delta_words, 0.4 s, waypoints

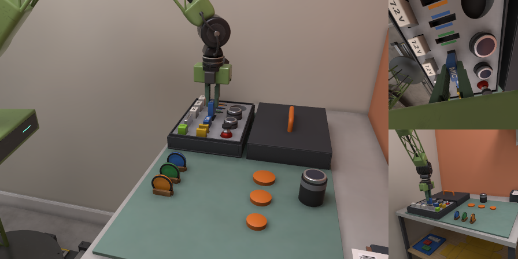R 54 421 1022, 0 100 0, 96 0 -27, 17. Base. Camera 1332, 0 44 90, 100 1 0

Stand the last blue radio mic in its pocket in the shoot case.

R down 2 tipaway 0 close 16 B500500500
